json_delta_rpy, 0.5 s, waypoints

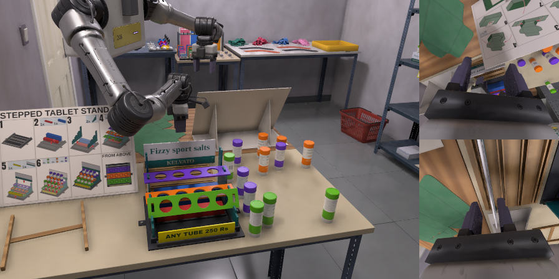R 307 -50 175, 0 0 -100, 47 -88 0, 30. L 331 189 349, 0 0 -100, 99 -13 0, 60. Base. Camera 752 -1194 695, -25 87 -42, 96 28 2

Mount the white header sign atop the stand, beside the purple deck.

{"right": {"position": {"x": 0.9, "y": -0.6, "z": -74.1}, "rotation": {"roll": -0.1, "pitch": 0.0, "yaw": 0.0}, "grip": 0.18}, "left": {"position": {"x": -0.5, "y": 0.3, "z": -0.1}}, "base": {"forward": 0.0, "left": -0.1, "turn_left": 0.0}}
